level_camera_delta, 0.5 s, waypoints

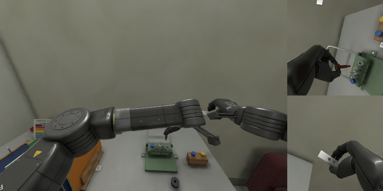R 336 254 408, 12 81 57, 17 -58 79, 17, tips 15 31 124, 24 63 125, 7 63 125, -10 43 56, -22 42 51. L 109 320 367, -42 87 27, -52 1 -85, 6, tips 15 -32 124, 15 -61 126, 7 -45 64, -10 -42 57, -22 -41 52. Base. Camera 489, 0 35 94, 100 1 0

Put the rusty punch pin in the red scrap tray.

R499499500500500500485t501515495i499493498m500493497r500499500l501499501 L392450535499479476494t501492498i501508498m500501501r500500500l500500500 B500500500
